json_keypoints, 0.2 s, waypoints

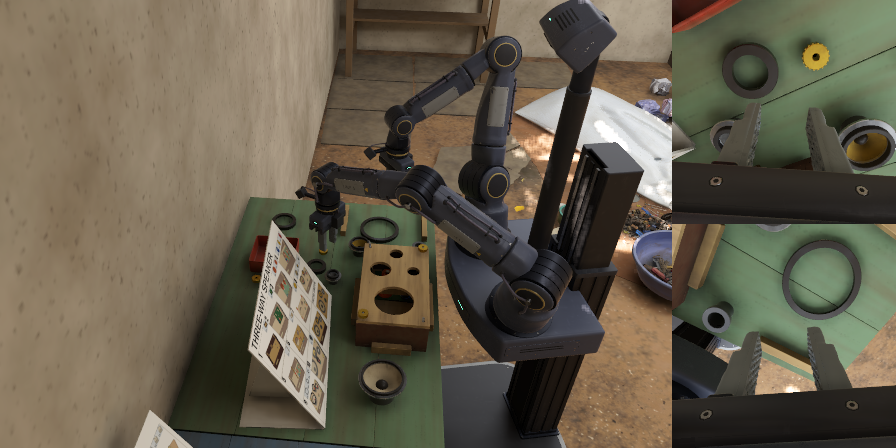R 293 -287 193, 0 1 -100, 37 -93 -1, 37. L 497 -206 81, 0 0 -100, -69 -73 0, 37. Base. Camera 655 1145 1209, -10 -78 -61, -99 13 1
{"right": {"points": [292.6, -287.8, 312.7, 282.2, -260.6, 192.9, 303.1, -313.6, 192.6]}, "left": {"points": [497.4, -206.3, 201.1, 477.5, -226.5, 81.2, 516.4, -185.3, 81.1]}, "base": [0.0, 0.0, 0.000]}

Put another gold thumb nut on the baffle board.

{"right": {"points": [295.9, -296.0, 315.8, 282.5, -271.0, 195.7, 309.3, -321.3, 195.8]}, "left": {"points": [504.6, -246.4, 192.1, 491.2, -270.4, 71.9, 518.6, -220.9, 72.3]}}
